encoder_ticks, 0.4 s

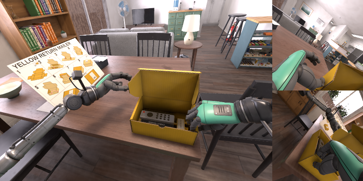R joints 52 43 -37 110 89 -67 -54, 505 -61 817, 23 26 -94, -6 97 25, 3, tips 15 37 124, 22 55 126, 4 56 125, -13 57 122, -29 52 110. L joints 19 51 -4 114 77 -23 54, 601 208 910, 38 -90 -22, -93 -36 -11, 46, tips 15 -17 124, 24 -78 126, 6 -79 125, -10 -40 66, -21 -39 59. Torso joints 138. Base. Head 18 22. Camera 205 29 1188, 75 29 -60, 30 -95 -8
2645,2540,1632,3303,3065,1287,1433,3,15,37,124,22,55,126,4,56,125,-13,57,122,-29,52,110,2260,2624,2003,3345,2920,1787,2666,46,15,-17,124,24,-78,126,6,-79,125,-10,-40,66,-21,-39,59,138,0,0,2048,2252,2299

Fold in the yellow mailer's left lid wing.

2640,2532,1622,3284,3065,1284,1428,0,20,73,104,19,32,115,5,47,120,-12,52,120,-27,51,109,2371,2602,1940,3254,3202,1658,2378,49,16,-14,125,24,-78,126,6,-79,125,-10,-40,66,-21,-39,59,138,0,0,2048,2252,2300
